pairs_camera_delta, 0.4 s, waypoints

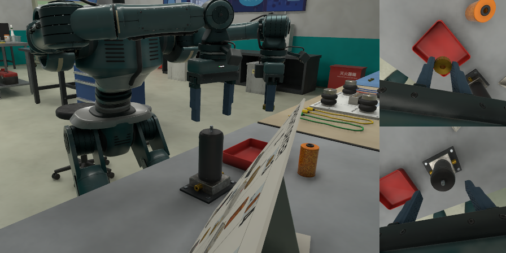R 50 -32 708, -2 95 31, -81 17 -56, 81. L 220 -59 869, -1 95 30, -13 30 -95, 31. Base. Camera 381, 1 -95 -31

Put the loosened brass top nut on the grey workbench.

R: position x=+2 y=+5 z=+2 rotation rx=-0.1 ry=+0.1 rz=-0.3 | L: position x=+76 y=+37 z=+89 rotation rx=-0.3 ry=+26.9 rz=+8.6 grip=-5 | base forward=+0 left=+0 turn_left=+0.0
